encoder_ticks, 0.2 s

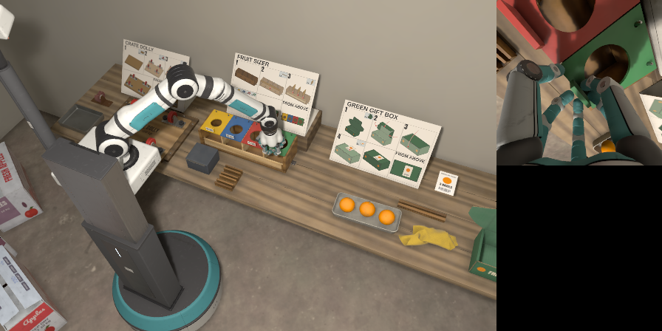R joints 48 52 85 12 37 31, 505 -452 139, 17 0 -99, 2 -100 0, 45, tips 0 -49 147, 17 -6 147, 15 17 148, -14 16 148, -15 -7 146. Torso joints 824. Base. Camera -664 -1002 1653, 54 32 -78, 43 -90 -7
2598,2639,3018,2186,2471,2404,45,0,-49,147,17,-6,147,15,17,148,-14,16,148,-15,-7,146,824,0,0,2048

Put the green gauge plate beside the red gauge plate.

2598,2639,3018,2186,2470,2404,54,0,-49,147,22,-7,147,18,23,147,-17,23,147,-23,-8,146,824,0,0,2048
